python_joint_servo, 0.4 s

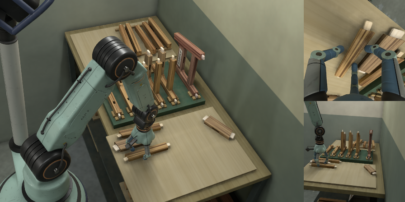R joints -17 32 125 -5 18 -68, 369 116 42, 0 0 -100, 2 100 0, 58, tips 0 -37 147, 32 18 147, -32 19 147. Torso joints 308. Base. Camera -34 -730 1315, 31 62 -72, 92 -39 7
arm.servo_j([-0.292, 0.563, 2.180, -0.083, 0.306, -1.184])
arm.gripper.move(0.058)
arm.move_thumb(0.000, -0.037, 0.147)
arm.move_index(0.032, 0.018, 0.147)
arm.move_middle(-0.032, 0.019, 0.147)
torso.move(0.308)
base.move(0.000, 0.000, 0.000)

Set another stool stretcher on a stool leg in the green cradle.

arm.servo_j([-0.293, 0.571, 2.178, -0.088, 0.302, -1.179])
arm.move_thumb(0.000, -0.037, 0.146)
